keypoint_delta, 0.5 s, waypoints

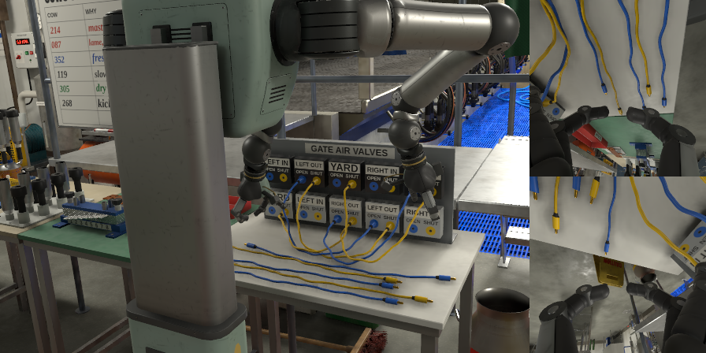R 398 490 1314, 33 94 8, 6 -10 99, 21, tips 0 -20 128, 23 102 129, 0 19 130, -23 103 129. L -72 531 1484, -13 93 34, -78 11 -61, 22, tips 0 21 129, 23 -103 129, 0 -19 130, -23 -103 129. Base. Camera 668, -2 27 96, 100 6 0

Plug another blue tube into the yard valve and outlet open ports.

R503606507499496474518498471t500500500i500500500m500500500r500500500 L495582549481499474472500496t500500500i500500501m500500501r500500500 B500500500
